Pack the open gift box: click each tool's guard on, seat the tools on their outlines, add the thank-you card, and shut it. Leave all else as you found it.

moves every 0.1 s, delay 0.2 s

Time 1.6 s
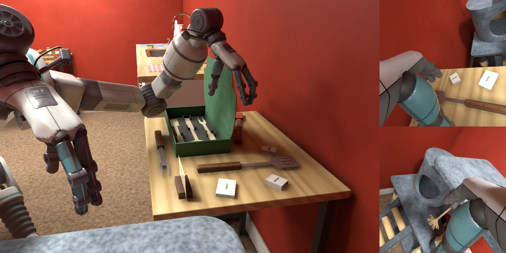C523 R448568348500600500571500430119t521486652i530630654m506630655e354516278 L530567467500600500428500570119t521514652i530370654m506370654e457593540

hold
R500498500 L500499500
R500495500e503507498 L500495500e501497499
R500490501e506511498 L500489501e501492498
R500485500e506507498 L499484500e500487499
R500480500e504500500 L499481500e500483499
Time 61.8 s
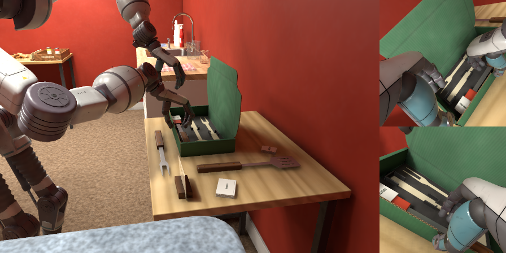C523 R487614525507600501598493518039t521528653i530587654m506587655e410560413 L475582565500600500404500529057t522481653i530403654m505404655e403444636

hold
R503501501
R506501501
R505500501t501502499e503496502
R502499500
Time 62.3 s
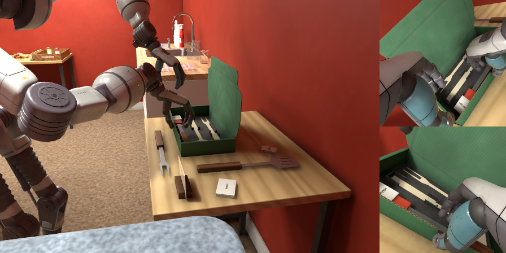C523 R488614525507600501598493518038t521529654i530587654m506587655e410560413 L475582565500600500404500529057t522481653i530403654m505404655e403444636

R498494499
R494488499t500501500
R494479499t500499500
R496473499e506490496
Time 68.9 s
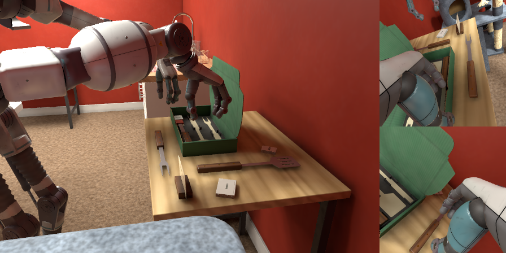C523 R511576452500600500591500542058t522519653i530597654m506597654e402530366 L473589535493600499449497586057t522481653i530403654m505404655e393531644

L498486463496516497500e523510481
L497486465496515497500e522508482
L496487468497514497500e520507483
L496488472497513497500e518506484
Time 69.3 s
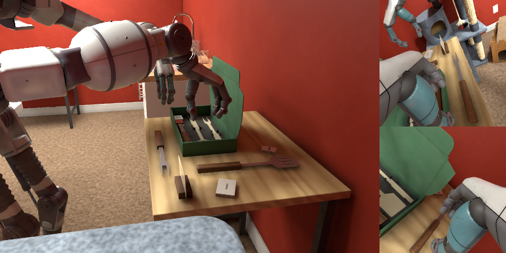C523 R511576452500600500591500542058t522519653i530597654m506597654e402530366 L471583518496600495471504596057t522481653i530403654m505404655e403536636

L497488475497512498500e517503485
L497490478498510498500e515502487
L497491482498508498500e512502489
L497493486498507498500e509502491
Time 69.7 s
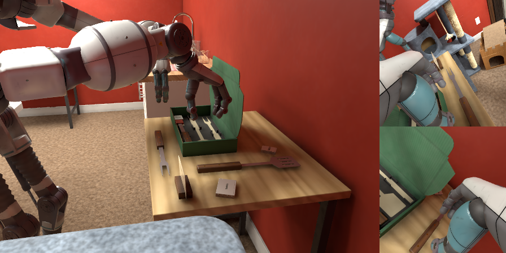C523 R511576452500600500591500542058t522519653i530597654m506597654e402530366 L470578506498600492490508599057t522481653i530403654m505404655e410537630

L498494490499505499500e507501493
L499496493499503499500e506500495
L500498496499502500500
hold
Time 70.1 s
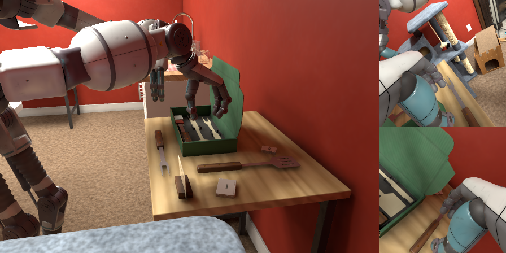C523 R511576452500600500591500542058t522519653i530597654m506597654e402530366 L469575501500600490499510599057t522481653i530403654m505404655e413538627

L500499500500500500500
hold
hold
hold
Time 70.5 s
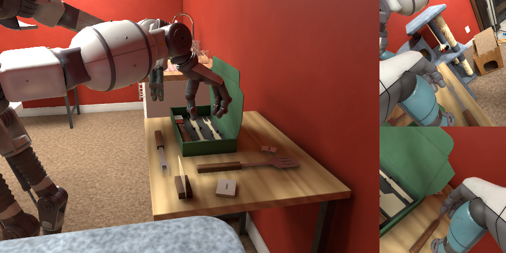C523 R511576452500600500591500542058t522519653i530597654m506597654e402530366 L469575500500599489500511599057t522481653i530403654m505404655e413538627

hold
L500500499
hold
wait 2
R500478500
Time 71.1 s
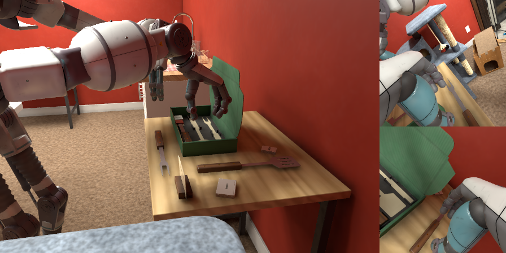C523 R511576452500600500591500542058t522519653i530597654m506597654e402530366 L469575500500599489500511599057t522481653i530403654m505404655e413538627

R500455500e506478496
R501436500e509468496
R499435500e509468498
R500435500e510469500 L499501500
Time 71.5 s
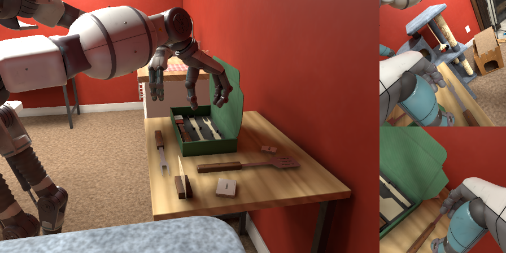C523 R511561452500600500591500542058t522519653i530597654m506597654e404523365 L469575500500599489500511599057t522481653i530403654m505404655e413538627

R500439500e509470501
R500454500
R500468500
R500485500
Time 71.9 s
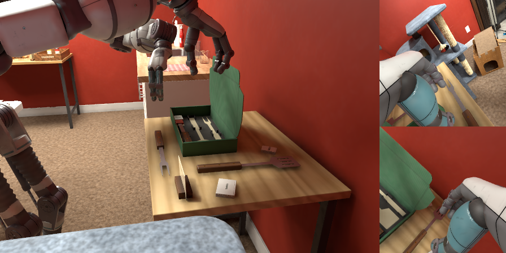C523 R511536452500600500591500542058t522519653i530597654m506597654e407511365 L468575500500599489500511599057t522481653i530403654m505404655e413538627

hold
hold
hold
B503499504
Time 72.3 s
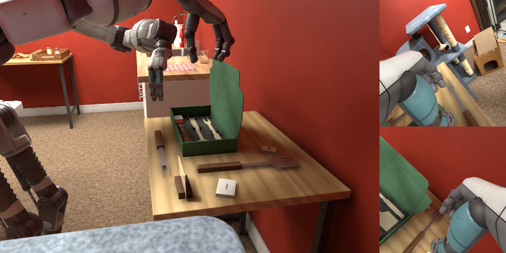C523 R511533452500600500591500542058t522519653i530597654m506597654e408509366 L468575500500599489500511599057t522481653i530403654m505404655e413538627

B512497516
B526493533
B540490549
B550488561
B556487568
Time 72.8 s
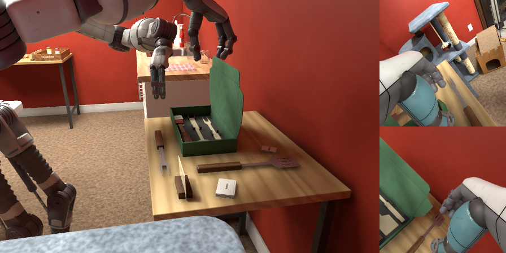C523 R518531461501600500588499548058t522519653i530597654m506597654e427509369 L473574506501599489494511599057t522481653i530403654m505404655e410538630

B558486571
B555487568
B548489560
B538491548
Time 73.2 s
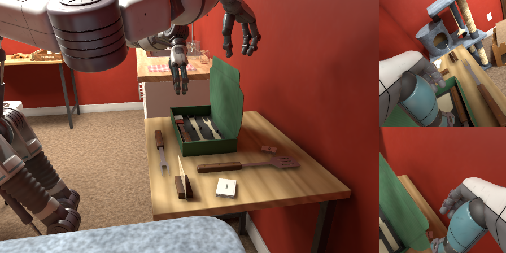C523 R545533491500600500577500564058t522519653i530597654m506597654e472509383 L491575526503599490475510596057t522481653i530403654m505404655e404538635

B526494533
B512497515
hold
hold
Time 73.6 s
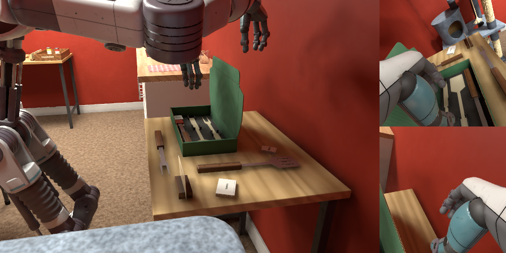C523 R558534513499600499568501573058t522519653i530597654m506597654e494509394 L500575541503599490463511592057t522481653i530403654m505404655e400538638

hold
hold
hold
hold
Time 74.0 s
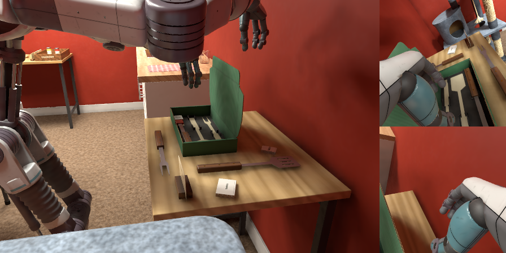C523 R555532512500600500569500573058t522519653i530597654m506597654e493509394 L498574541504599490463511592057t522481653i530403654m505404655e400538638

hold
hold
hold
hold
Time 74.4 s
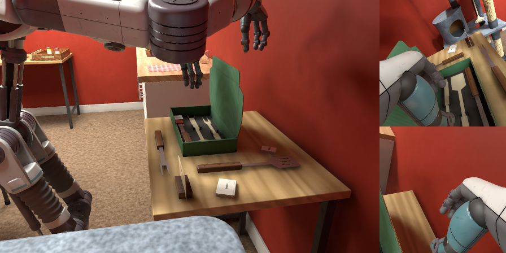C523 R557533513500600500568500573058t522519653i530597654m506597654e493509394 L499575541504599490463511592057t522481653i530403654m505404655e401538638

R503495498500498501500t500499500m500501500 L499493497500508500500t500497500i500503500m500503500
R505489494500497502500 L495487492500517500500t500495500i500505500m500505500
R509486489501496503500 L491487485500524500500
R511491484501495503500 L486495479500528501500t500493499i500504499m500502499
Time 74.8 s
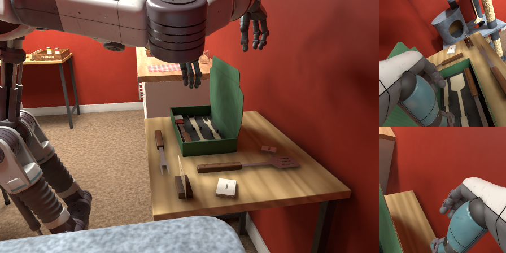C523 R557531512499600500567501574058t522519653i530597654m506598654e493508394 L498573540503599490470511595055t522480653i530404654m505405655e403538637

R515495480501494504500 L482503473500532501500t499500500i500501500m501500500
R518497477500493504500 L479509469500535501500t500498500i500502500m500501500
R519500475500493504500 L477515466500537500500t500501501i500499501m500500501
R520502474500493504500 L475520463500538501500e537514469
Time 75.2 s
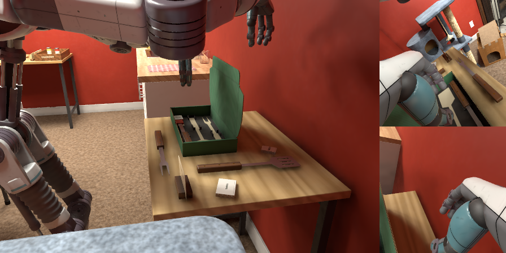C523 R561527505494600501561503579059t522519653i530597654m506598654e493507392 L492572531499599489510511599046t521475653i530409654m506408654e415542630

R520505473500493505500 L474524462500539501500t500501500i500499500e538514466
R520507473500493505500 L474526462501539501500e537515462
R519511474500493504500 L475530464501538501500e534517460
R518511476500494504500 L477531465500536500500e531516460
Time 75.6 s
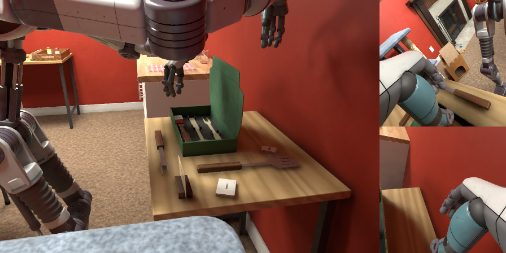C523 R569529494488599500552506585059t522519653i530597654m506598654e492508392 L481580517494599491560511580047t521475653i530408655m506408655e429548616

R515514480499494504500 L480532469500533500500e531506465
R513514483499494503500 L483532475501531500500e531495471
R510515488499495502500 L488530483501526500500e530485478
R506517492499497502500 L492528488500521501500e525483483
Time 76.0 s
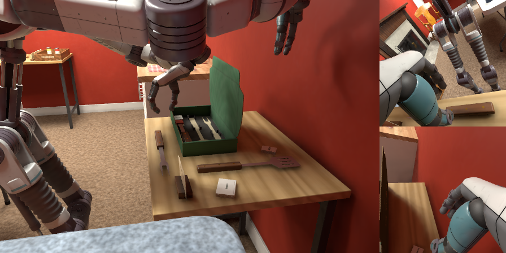C523 R576534485482598499544509590059t522519653i530597654m506598654e493508394 L472593504491599495591510541047t521476653i530408654m506408655e441551602

R503512497499498501500 L496517494500512501500e516488491
L499506499500505500500e506494497
R500499501500500500500
hold
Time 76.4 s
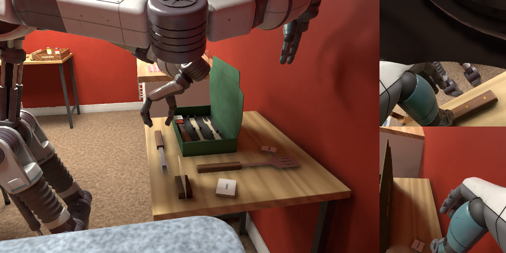C523 R578539482480598497539511591059t522519653i530597654m506598654e493509395 L469602500489599499598511517047t521476653i530408654m506408655e448546597

R499504500
R499527499500500497500
R499551499501500495500e491526486
R498566499501501494500e488533484
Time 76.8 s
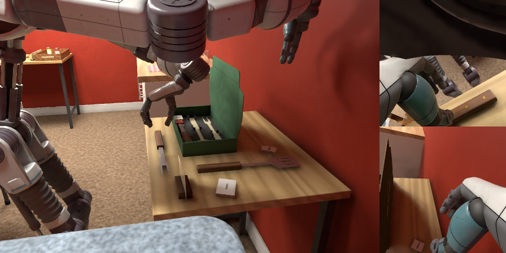C523 R578540482480598497539511591059t522519653i530597654m506598654e493511394 L468602500490599498598511517047t521476653i530408654m506408655e448546597

R499564499502501494500e487533486
R498563500502501493500e486533489
R498565500501500494500e486532492 L499500500
R497565500501500494500e486531495
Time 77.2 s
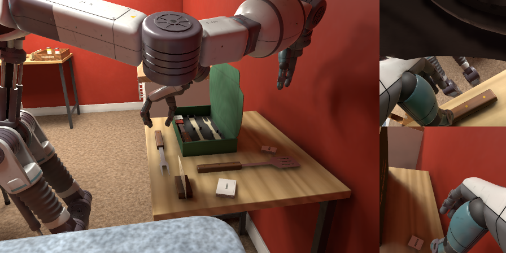C523 R578566482488599499541506591059t522519653i530597654m506598654e488525389 L469602500490599498598511517047t521476653i530408654m506408655e448546597

R499565500501500494500e486531497
R499565500502500494500e486530500
R499562500501500495500e488529502
R499539500e492518501
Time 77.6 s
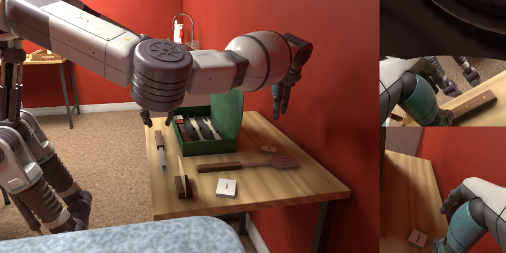C523 R577592482497600500541502591059t522519653i530597654m506598654e482537388 L469602500490599498598510517047t521476653i530408654m506408655e448546597

Re497507500
hold
hold
R499503499500500500500
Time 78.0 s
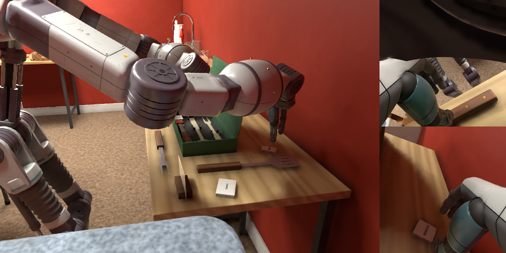C523 R577606482500600500541500591059t522519653i530597654m506598654e480542389 L469602500490599498598510517047t521476653i530408654m506408655e448546597

hold
R498508501 L501507503t500499500i500501500m500501499
R492522504 L500520509500502500500
R490532504 L499529513m500501500
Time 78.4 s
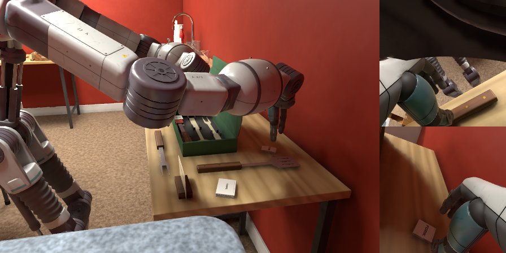C523 R577606482500600501541499591059t522519653i530597654m506598654e480542389 L469602500490599498598511517047t521476653i530408654m506408655e448546597

R493530503501499499500 L499530512500502500500
R498524502 L500526509500502499500
R499523501500500500500 L500523505e496504499
R500517500 L499521502e498504498
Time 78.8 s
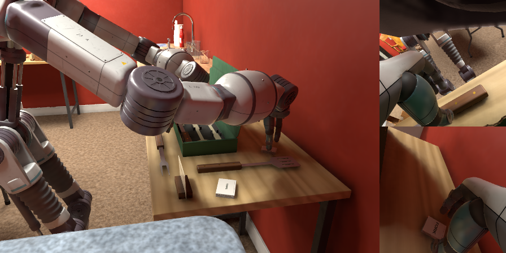C523 R574618483501600501541499591059t522519653i530597654m506598654e477548391 L468613505489599498598511514045t521475653i530409654m506409655e445550598

L500518500
R499505499 L499515500
L501507500
Rt500499501
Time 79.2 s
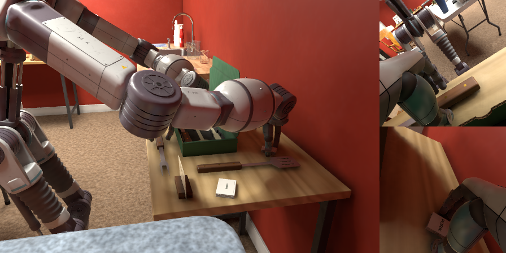C523 R574622483500600501541499591059t521519653i530597654m506598654e477549392 L468621505490599499599510513045t522474653i530409654m506409655e444552597

hold
hold
Rt501503500i500497500m500497500 L500504500t500499500i500503500m500504499
R500504500t501504500i500495500m500495500 L500503500t500497500i500504500m500506499
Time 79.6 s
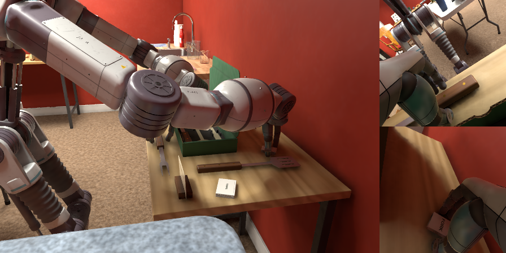C523 R574622483500600500541500591058t521519653i530597654m506598654e477549392 L468622505492600499599509513044t522474653i530409654m506409655e444552598

Li500504500m500505500
Rt501504500i500495500m500495500 Li500504500m500504500
Rt501505500i500495500m500495500 Lt499496500i500504500m500504500
Rm500495500 Li500504500m500505500
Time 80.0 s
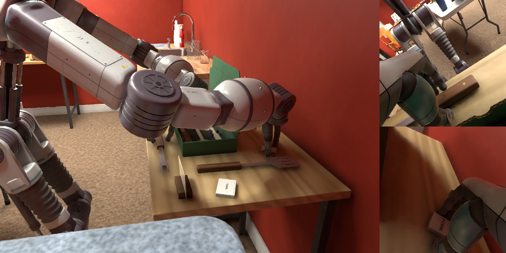C523 R574622483500600500541500591053t521520653i530593654m506593654e477549392 L468622505492600499599509513039t522473653i530413654m506415654e444552598

R501504500i500496500m500495500 Li500504500
Rt501506500i500496500m500495500 Lt500495500i500504500m500505500
R500505500i500496500m500495500 Li500504500m500505500
R500507500i500495500m500495500 Lt500494500i500504500m500505500
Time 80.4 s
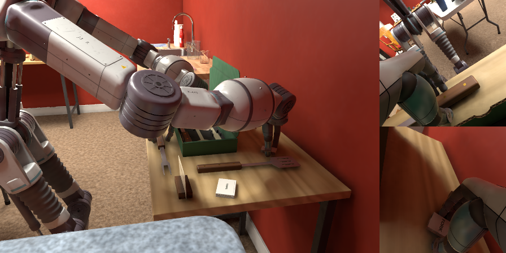C523 R574622483500600500541500591047t521520653i530588654m506587654e478549392 L468622505491600499599509513034t522473653i530418654m506419654e444552598

Rt500507500i500495500m500495500 Lt500494500i500504500m500505500
Ri500495500m500495500 Lt499494500i500504500m500505500
Rt500508500i500495500m500495500 Lt500498500i500504500m500500499
Rt500509499i500495500m500495500 Lt500497499i501500500m500501499
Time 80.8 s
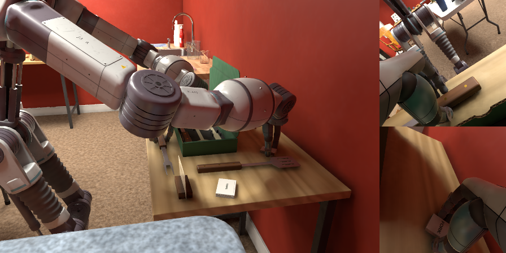C523 R574622483500600500541500591040t521521654i529583655m506581654e477549392 L468621505491600499599509513026t522470654i530423654m506425655e444552598

Ri500495500m500495500 Lt501485497i500506498m500504498
R500506501t500505499i500494500m500501500 Lt502473493i499513495m501509497
R500504501t501514498i500494498m500497499 Lt503465489i499519493m501511496
R500505500t502526495i500488496m500494497
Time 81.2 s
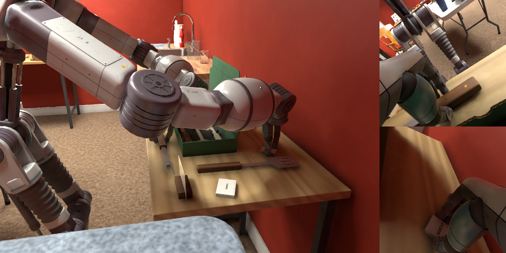C523 R574622483500600500541500591035t521522654i529578655m506576655e477549392 L468622505491600499599509513024t522469653i530424654m506426654e444552598

R500507500t503537490i500482492m500489495 Li500519493m500512496
R500507500i500481493
Rt503537490m501489496 Lm500512495
hold
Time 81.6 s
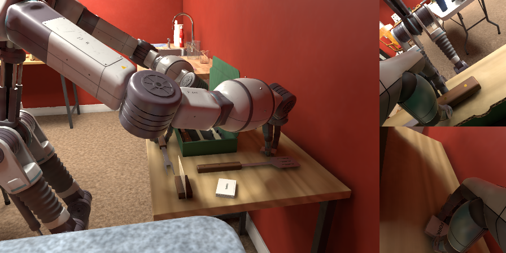C523 R574622483500600500541500591032t521524653i530577654m505576654e477549392 L468622505491600499599509513022t522468653i530425654m506426655e444552598

Ri499481493
hold
R500504501 L500502500
R500500501 L500499500
R501490500 L500493500
R503477499e503488492 L501485500
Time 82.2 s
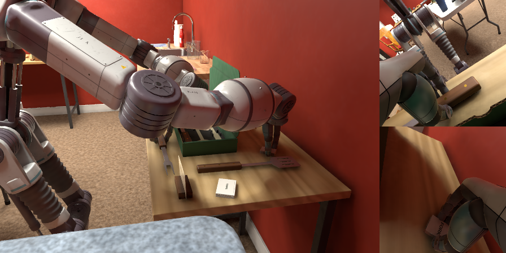C523 R574622483500600500541500591032t521524653i530577654m506576654e477549392 L468622505491600499599509513022t522468653i530425654m505426655e444552598

R506459497e507480491 L501477500
R508448496500500501500e509476494 L499473500
R507442497500500503500e511475496 L498472500
R505440498499500504500e512472497 L500473500
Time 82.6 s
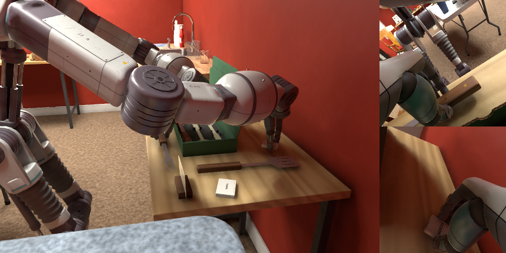C523 R576610482501600501541499591032t521525653i530577654m506577655e480543389 L469615505490600499599510513022t522468653i530425654m505426655e445549599

R502441499499500505500e512472499 L500482500
R501440501499500506500e513472502 L500493500
R501439500499500506500e513471504 L499499500
R501439500499500506500t505536490e513471506
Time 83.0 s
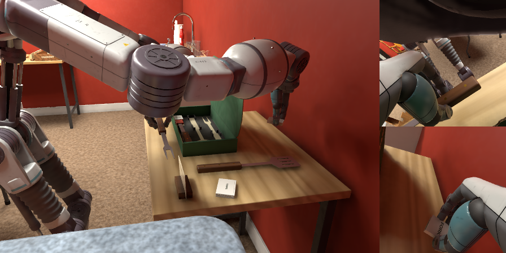C523 R577585482496600500541502591032t521525653i530577654m506577655e484531388 L469605505490600499599510513022t522468653i530425654m505426655e446546600

R502438500499500506500e513469508
R501440501499500507500e513469511
R501441501499500507500e513469513
R501440500499500506500e512468514 L499499499
